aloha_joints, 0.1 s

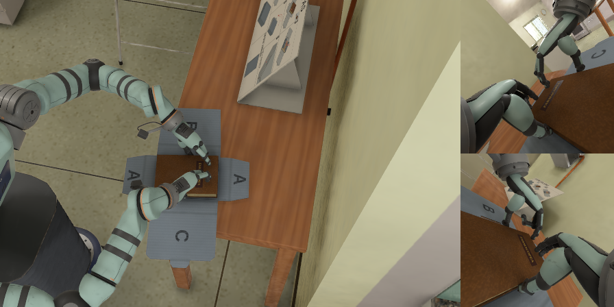R joints 92 15 -62 78 56 -54 52, 587 213 844, 19 31 -93, 59 72 36, 61, tips 11 0 104, 17 74 106, 4 74 105. L joints 27 57 5 119 75 -68 32, 575 292 845, 34 -20 -92, -87 31 -38, 36, tips 8 -7 104, 12 -74 105, 5 -36 63. Torso joints 117. Base. Camera 820 -365 2205, -11 45 -89, 97 24 1
[0.478, 0.999, 0.081, 2.075, 1.307, -1.178, 0.558, 0.44, 0.008, -0.007, 0.104, 0.012, -0.074, 0.105, 0.005, -0.036, 0.063, 1.607, 0.265, -1.078, 1.364, 0.974, -0.934, 0.909, 0.76, 0.011, 0.000, 0.104, 0.017, 0.074, 0.106, 0.004, 0.074, 0.105, 0.117, 0.000, 0.000, 0.000]

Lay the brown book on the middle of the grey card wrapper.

[0.475, 0.983, 0.066, 2.082, 1.284, -1.181, 0.599, 0.25, 0.032, -0.026, 0.101, 0.013, -0.075, 0.105, 0.005, -0.036, 0.063, 1.602, 0.249, -1.078, 1.347, 0.976, -0.924, 0.916, 0.58, 0.032, 0.026, 0.101, 0.017, 0.074, 0.106, 0.004, 0.074, 0.105, 0.117, 0.000, 0.000, 0.000]
